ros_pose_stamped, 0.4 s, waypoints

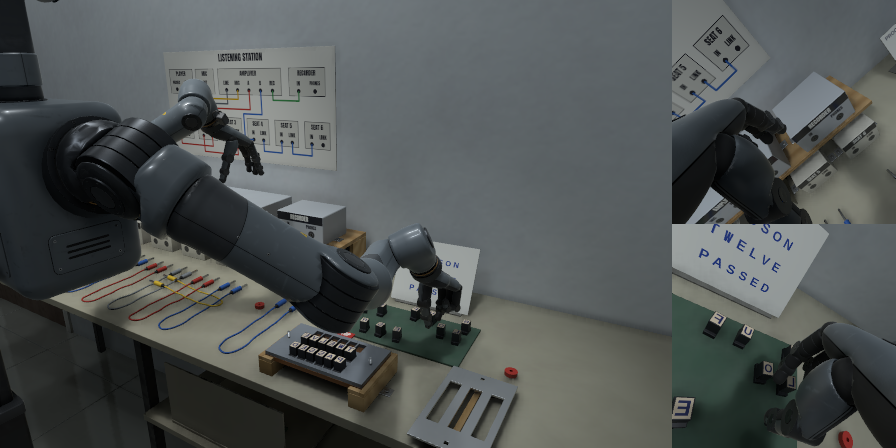R 650 -362 74, -6 -2 -100, 97 -23 -6, 14, tips 16 25 123, 25 68 125, 6 44 75, -13 40 66. L 583 168 346, 0 0 -100, -100 0 0, 96, tips 17 13 122, 29 -106 123, 6 -107 125, -18 -107 121. Base. Camera -225 -776 607, 75 59 -31, 61 -79 -1
right_pose: {position: {x: 0.6503, y: -0.3619, z: 0.0742}, orientation: {x: -0.785, y: -0.619, z: 0.031, w: 0.011}}
right_gripper: {position: 0.0145}
right_thumb: {thumb_x: 0.0163, thumb_y: 0.0248, thumb_z: 0.1233}
right_index: {index_x: 0.0254, index_y: 0.0676, index_z: 0.1248}
right_middle: {middle_x: 0.0056, middle_y: 0.0439, middle_z: 0.0747}
right_ring: {ring_x: -0.0131, ring_y: 0.0403, ring_z: 0.0662}
left_pose: {position: {x: 0.5830, y: 0.1682, z: 0.3457}, orientation: {x: 0.708, y: -0.707, z: 0.000, w: 0.000}}
left_gripper: {position: 0.0960}
left_thumb: {thumb_x: 0.0169, thumb_y: 0.0127, thumb_z: 0.1220}
left_index: {index_x: 0.0291, index_y: -0.1060, index_z: 0.1235}
left_middle: {middle_x: 0.0056, middle_y: -0.1069, middle_z: 0.1246}
left_ring: {ring_x: -0.0180, ring_y: -0.1070, ring_z: 0.1210}
base: {forward: 0.0000, left: 0.0000, turn_left: 0.000}

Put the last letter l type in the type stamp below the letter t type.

right_pose: {position: {x: 0.6857, y: -0.3978, z: 0.0568}, orientation: {x: -0.767, y: -0.642, z: 0.000, w: 0.001}}
right_thumb: {thumb_x: 0.0165, thumb_y: 0.0247, thumb_z: 0.1233}
right_index: {index_x: 0.0252, index_y: 0.0677, index_z: 0.1248}
right_middle: {middle_x: 0.0056, middle_y: 0.0439, middle_z: 0.0748}
right_ring: {ring_x: -0.0132, ring_y: 0.0402, ring_z: 0.0663}
left_pose: {position: {x: 0.5830, y: 0.1683, z: 0.3453}, orientation: {x: 0.708, y: -0.707, z: 0.000, w: 0.000}}
